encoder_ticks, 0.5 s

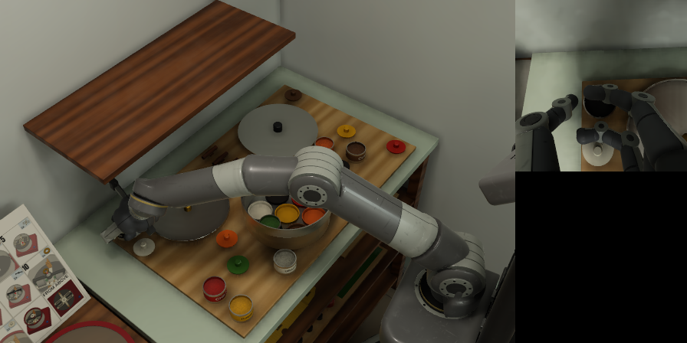R joints -19 48 0 67 -39 44 130, 864 187 49, 55 -12 -83, -25 -97 -3, 68, tips 0 -53 176, 30 -16 152, 0 39 178, -30 -23 134. Torso joints 615. Base. Camera 4 872 1321, 37 -58 -73, -86 -50 -4
1836,2596,2046,2810,1605,2546,3530,68,0,-53,176,30,-16,152,0,39,178,-30,-23,134,615,0,0,2048

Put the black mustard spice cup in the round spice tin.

1836,2597,2046,2810,1605,2546,3529,53,0,-43,178,30,-16,153,0,34,180,-30,-23,135,615,0,0,2048
